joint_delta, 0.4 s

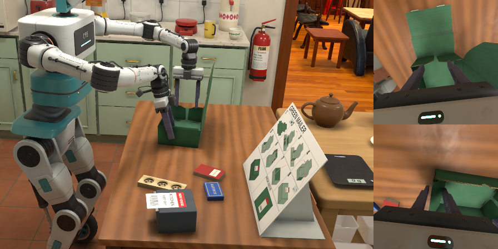R joints 84 22 -99 94 68 -74 75, 517 -58 851, 27 1 -96, -3 100 0, 44. L joints 82 35 -85 81 87 -84 -43, 537 172 889, 2 -11 -99, 100 2 1, 76. Torso joints 365. Base. Camera 800 -1629 1614, -13 90 -41, 99 16 5

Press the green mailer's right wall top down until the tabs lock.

R483527462562396529572461 L488496494486499508491502 T499 B500500500
